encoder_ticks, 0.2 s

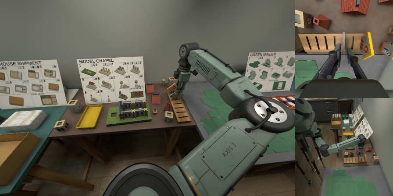R joints 71 104 -81 85 104 -100 -73, 721 -251 946, 0 0 -100, 100 -1 0, 16. Torso joints 611. Base. Head -5 43. Camera 239 -7 1346, 73 -7 -68, -9 -100 0
2855,3233,1124,3015,3226,913,1214,16,611,0,0,2048,1990,2534

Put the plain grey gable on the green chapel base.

2856,3233,1124,3016,3225,913,1214,0,611,0,0,2048,1990,2534
